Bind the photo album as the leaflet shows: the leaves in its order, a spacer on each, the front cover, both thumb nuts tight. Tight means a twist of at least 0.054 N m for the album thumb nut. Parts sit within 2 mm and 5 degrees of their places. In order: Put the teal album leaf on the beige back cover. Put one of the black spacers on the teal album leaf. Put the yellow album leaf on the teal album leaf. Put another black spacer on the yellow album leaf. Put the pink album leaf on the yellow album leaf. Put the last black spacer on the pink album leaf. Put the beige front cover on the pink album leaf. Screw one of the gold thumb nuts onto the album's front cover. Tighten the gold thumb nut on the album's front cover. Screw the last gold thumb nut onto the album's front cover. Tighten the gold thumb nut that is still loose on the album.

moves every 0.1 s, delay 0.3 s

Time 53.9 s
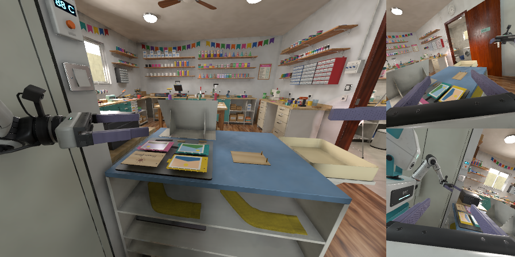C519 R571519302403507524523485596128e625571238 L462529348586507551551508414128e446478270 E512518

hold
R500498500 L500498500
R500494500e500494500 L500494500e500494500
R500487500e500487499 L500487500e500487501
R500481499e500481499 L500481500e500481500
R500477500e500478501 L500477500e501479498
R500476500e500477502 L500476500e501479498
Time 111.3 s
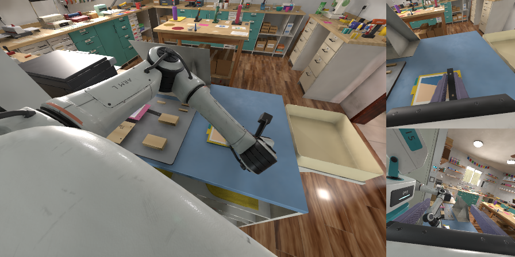C550 R594506274418507558556485581128e621558195 L555608336523561576596500470021e485538328 E534550

L499504500
hold
L500501499
hold
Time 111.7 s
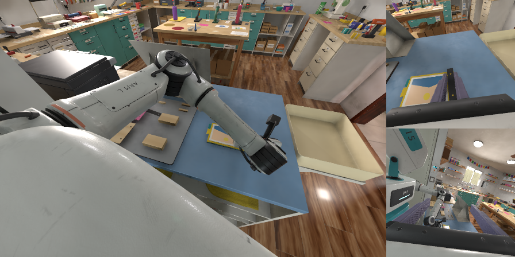C550 R594507274418507558556485581128e621559195 L559611336524561576595499470021e487540327 E534550

L501501500
L501501502
L500503501
L498505500
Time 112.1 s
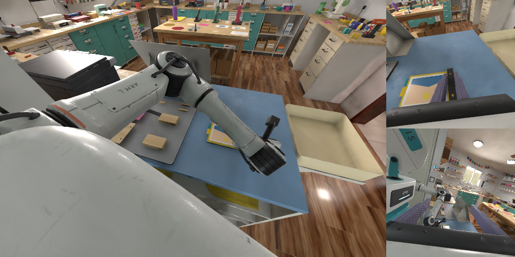C550 R594507274419507558556485581128e621559195 L559611336524561576595499470021e487541327 E534550

L499505499
L501503499
L501503499
L501503501500500500500
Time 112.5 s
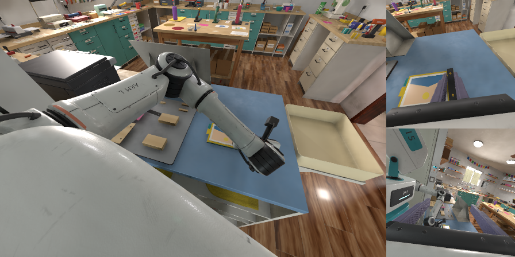C550 R594507274419507558556485581128e621559195 L558613336524561576595499470021e487542327 E534550

L501502501
L500501500
hold
hold
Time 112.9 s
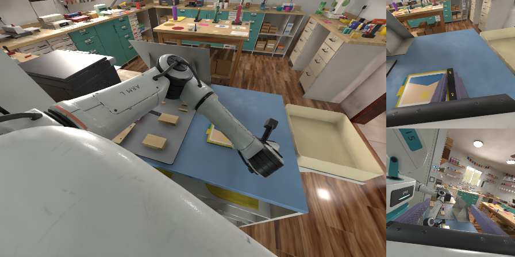C550 R594507274419507558556485581128e621559194 L559614336524561576595499470021e487542326 E534550

hold
L500500500500500500514
L500500500500500500511
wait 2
L500496500
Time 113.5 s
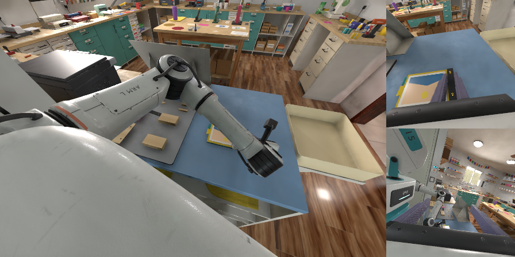C550 R594507274419507558556485581128e621559195 L559614336524561576595499470021e487543326 E534550

L500489500
L496481501500501500500
L490475503499503501500
L478477507497506502540
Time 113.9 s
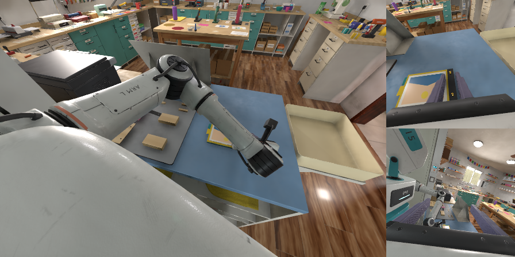C550 R594507274418507558556485581128e621559194 L559613336524561576595499470032e487542327 E534550

L464485512495511503540
L454492515493515504540e428477521
L450495515493516504540e418478514
L449495514493515504540e412484505
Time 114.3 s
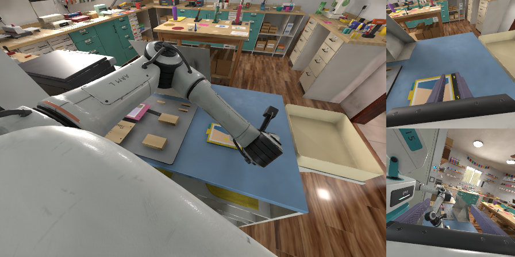C550 R594507274418507558556485581128e620559195 L554604338527563573594500465032e479535331 E534550

L449495514493515505540e410489494
L449496515494516506540e412492483
L448497515494516506535e417498473
L448497515494515506500e424504466
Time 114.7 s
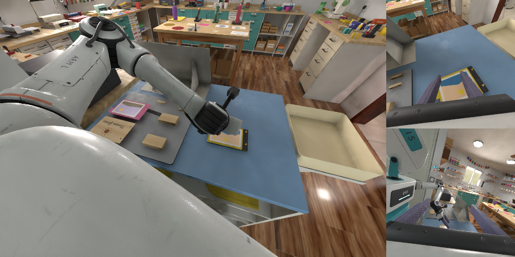C550 R594507274419507558556485581128e621559194 L533601344539571559583500445072e444527338 E534550

L448498515494516506500e435511462
L449499516495516507500e447518463
L448499516496516507500e460522466
L446501515496517508500
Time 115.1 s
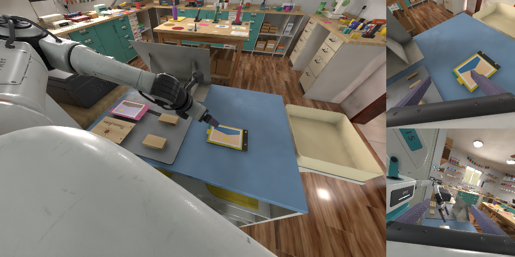C550 R594507274419507558556485581128e621559194 L510599351545579542567501426126e408526327 E534550

L446501515496517509500
L447502516496517509500
L446503515497517509500
L445504515498518509500
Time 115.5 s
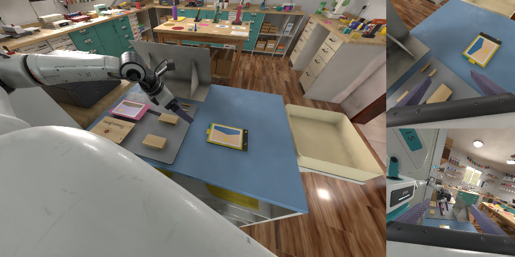C550 R594507274418507558556485581128e621559195 L488599358545586525547500412126e388535312 E534550

L445504516498518510500
L445505516499517510500
L444506516500517511500
L443507516500517511500
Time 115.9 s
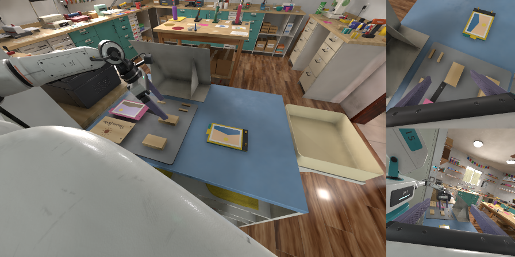C550 R594507274419507558556485581128e621559195 L464599365540591510523500403126e383538306 E534550

L444507516500517511500
L447508515500517510500
L451507515501516509500
L459506513501513508500
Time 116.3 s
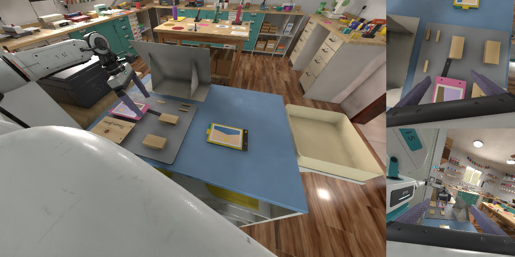C550 R594507274419507558556485581128e621559194 L437602373527596499494501400126e384537307 E534550

L471504509501509507500
L483502505501505505500
L493501502
hold
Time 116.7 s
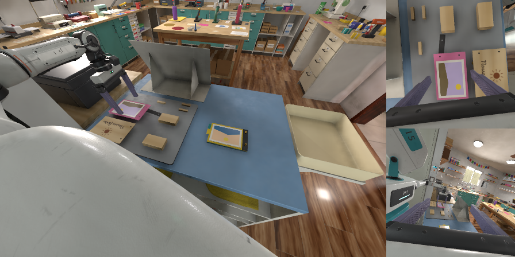C550 R594507274419507558556485581128e621559194 L418605379517599496472500404126e386536310 E534550

hold
L504503499
L508507498500501500500
L509510498
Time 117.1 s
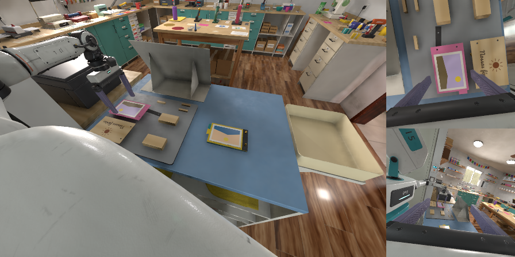C550 R594507274419507558556485581128e621559194 L415605380514599496470500405126e386536310 E534550

L508511499
L506511498
L504510499
L502506499
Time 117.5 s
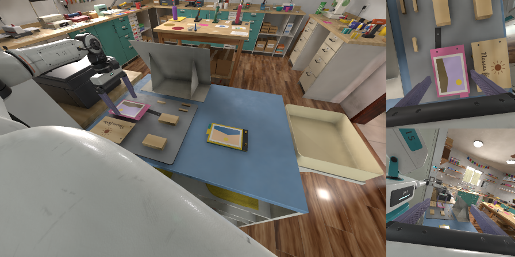C550 R594507274419507558556485581128e621559194 L418608379513599496469500405126e387536310 E534550

hold
hold
L499500500
hold
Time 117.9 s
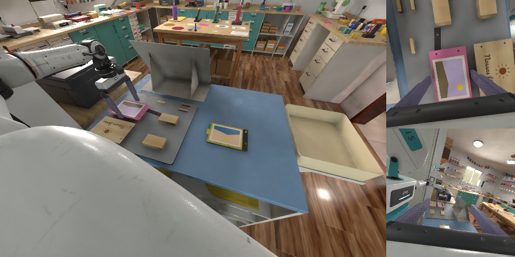C550 R594507274418507558556485581128e621559194 L420612378513599496469500405126e387536310 E534550

hold
L500500500500500500482
hold
hold
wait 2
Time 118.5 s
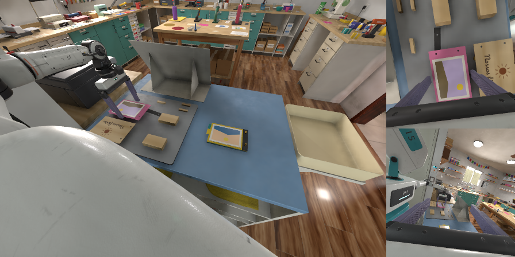C550 R594507274418507558556485581128e621559195 L420612378513599496469500405126e387536310 E534550

hold
L500500500500500500492
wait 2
L501493500
L504486499
L516485495
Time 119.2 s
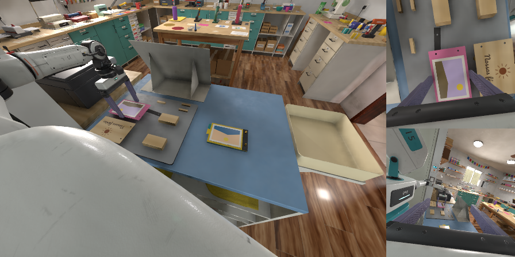C550 R594507274419507558556485581128e621559195 L420612378513599496469500405115e387536310 E534550

L530488490
L542489486
L549491484
L551493483
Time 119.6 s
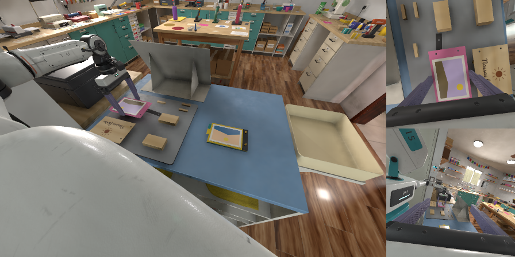C550 R594507274418507558556485581128e621559195 L424607377513599496469500405115e387536310 E534550

L551495482
L551496482
L552496482e519489517
L552498482499499500500
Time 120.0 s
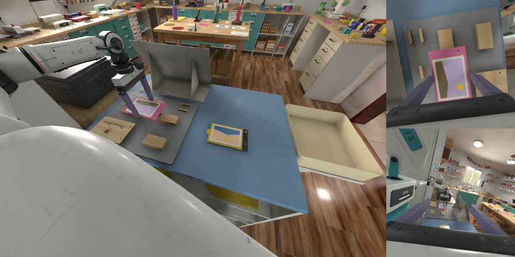C550 R594507274418507558556485581128e621559194 L448603368513599496469500405115e390534314 E534550

L552498483500499499500
L552501483
L552501483
L552502482e533490519
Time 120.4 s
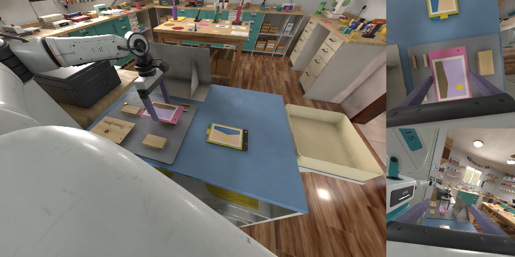C550 R594507274418507558556485581128e621559195 L468602361512599496470499405115e397531320 E534550

L551504482e536491518
L551504483e540492517
L551506483
L551507483500499499500
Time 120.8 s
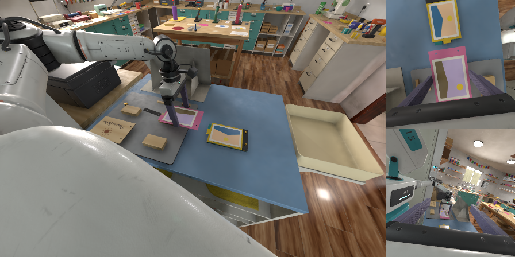C550 R594507274419507558556485581128e621559194 L491603353513599496470500405115e410527329 E534550

L551508483
L547508484
L541507486
L530505490e528498501
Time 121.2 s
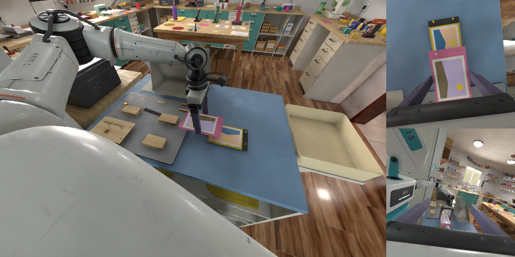C550 R594507274419507558556485581128e621559194 L513606346513599496471500404115e429525335 E534550

L520503494
L510501497
L503500499500500500500
hold
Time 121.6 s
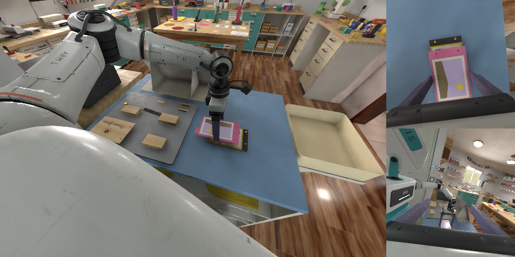C550 R594506274419507558556485581128e621558195 L529608340513599496471500404115e446524337 E534550

hold
L507502498
L515504496
L519505496
L518505496
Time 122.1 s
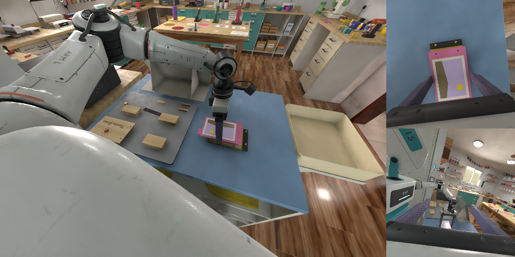C550 R594506274418507558556485581128e621558195 L531609339513599496471500404115e450524337 E534550

L511506497500500499500
L503506500
L500504502
L500502501
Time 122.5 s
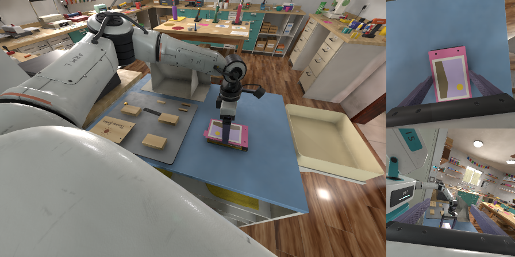C550 R594506274418507558556485581128e621558195 L538610337513599496471500404115e456526337 E534550

L499501500
L498501499
L500501499
L501501499
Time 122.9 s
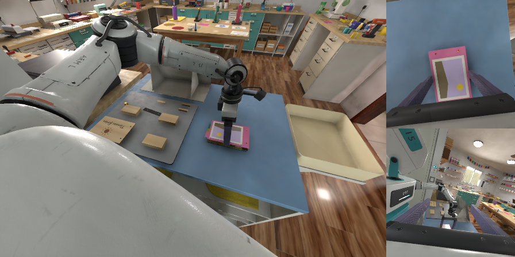C550 R594506274419507558556485581128e621558195 L539612338514599496471500404115e457527337 E534550

L501503500
L500505501
L499505501
L499503499
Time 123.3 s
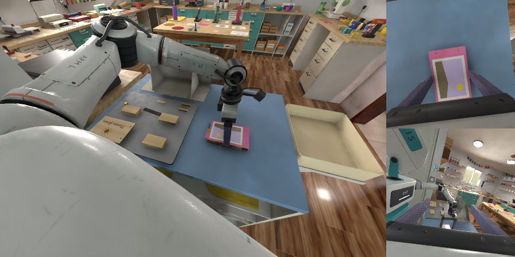C550 R594506274419507558556485581128e621558195 L539613337514599496471500404115e457527337 E534550

L500501499
L501502499
L501503500
L500503501
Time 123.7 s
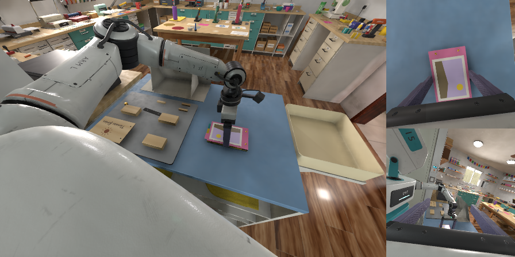C550 R594506274419507558556485581128e621558195 L539615337514599496471500404115e457528337 E534550

hold
hold
hold
hold
